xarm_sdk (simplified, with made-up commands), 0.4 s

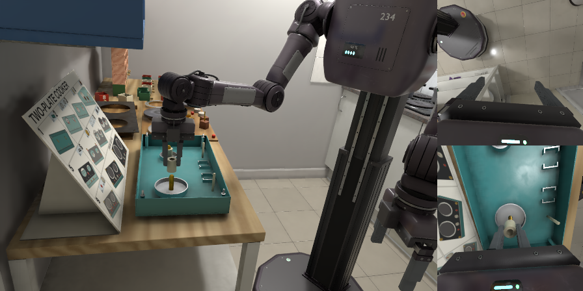R 603 -249 104, -1 0 -100, -84 55 0, 24. L 484 297 104, 0 0 -100, 71 71 0, 110. Base. Camera 1051 385 496, -64 -65 -40, -74 67 10
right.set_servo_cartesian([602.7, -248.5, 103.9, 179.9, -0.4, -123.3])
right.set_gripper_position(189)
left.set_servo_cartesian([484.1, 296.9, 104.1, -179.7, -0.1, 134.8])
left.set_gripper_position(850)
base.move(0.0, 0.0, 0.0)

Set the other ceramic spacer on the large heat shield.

right.set_servo_cartesian([603.5, -247.7, 100.5, 179.9, -0.2, -123.3])
right.set_gripper_position(98)
left.set_servo_cartesian([483.3, 296.2, 104.7, -179.8, -0.1, 134.8])
base.move(0.0, -0.2, 0.0)
